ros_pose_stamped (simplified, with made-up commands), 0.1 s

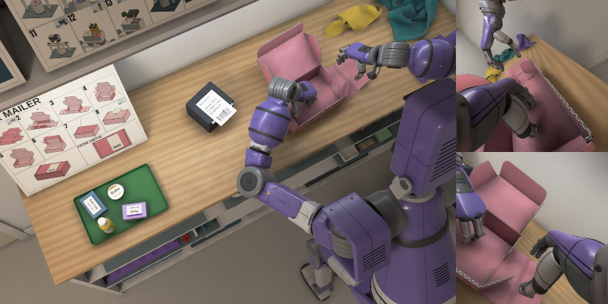R 557 -174 80, 1 1 -100, 98 18 1, 64, tips 15 7 124, 20 86 126, 4 86 125, -12 87 121. L 533 16 17, 0 1 -100, -12 99 1, 38, tips 15 -21 124, 24 -73 125, 6 -73 125, -10 -40 66. Base. Camera 42 575 1367, 32 -18 -93, -47 -89 1
right_pose: {position: {x: 0.5566, y: -0.1736, z: 0.0803}, orientation: {x: 0.639, y: 0.769, z: 0.007, w: 0.001}}
right_gripper: {position: 0.0641}
right_thumb: {thumb_x: 0.0152, thumb_y: 0.0071, thumb_z: 0.1242}
right_index: {index_x: 0.0205, index_y: 0.0863, index_z: 0.1256}
right_middle: {middle_x: 0.0041, middle_y: 0.0861, middle_z: 0.1251}
right_ring: {ring_x: -0.0125, ring_y: 0.0866, ring_z: 0.1215}
left_pose: {position: {x: 0.5332, y: 0.0162, z: 0.0174}, orientation: {x: 0.062, y: -0.998, z: -0.005, w: 0.000}}
left_gripper: {position: 0.0377}
left_thumb: {thumb_x: 0.0152, thumb_y: -0.0206, thumb_z: 0.1244}
left_index: {index_x: 0.0238, index_y: -0.0733, index_z: 0.1251}
left_middle: {middle_x: 0.0064, middle_y: -0.0734, middle_z: 0.1251}
left_ring: {ring_x: -0.0103, ring_y: -0.0400, ring_z: 0.0660}
base: {forward: 0.0000, left: 0.0000, turn_left: 0.000}

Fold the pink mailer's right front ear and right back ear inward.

right_pose: {position: {x: 0.5573, y: -0.1640, z: 0.0543}, orientation: {x: 0.662, y: 0.749, z: -0.002, w: -0.001}}
right_gripper: {position: 0.0646}
right_thumb: {thumb_x: 0.0151, thumb_y: 0.0063, thumb_z: 0.1242}
right_middle: {middle_x: 0.0041, middle_y: 0.0866, middle_z: 0.1251}
right_ring: {ring_x: -0.0125, ring_y: 0.0868, ring_z: 0.1215}
left_pose: {position: {x: 0.5333, y: 0.0193, z: 0.0052}, orientation: {x: 0.064, y: -0.998, z: -0.018, w: 0.004}}
left_gripper: {position: 0.0386}
left_thumb: {thumb_x: 0.0158, thumb_y: -0.0206, thumb_z: 0.1245}
left_index: {index_x: 0.0228, index_y: -0.0730, index_z: 0.1255}
left_middle: {middle_x: 0.0070, middle_y: -0.0752, middle_z: 0.1262}
left_ring: {ring_x: -0.0103, ring_y: -0.0400, ring_z: 0.0662}
base: {forward: -0.0001, left: 0.0000, turn_left: 0.000}
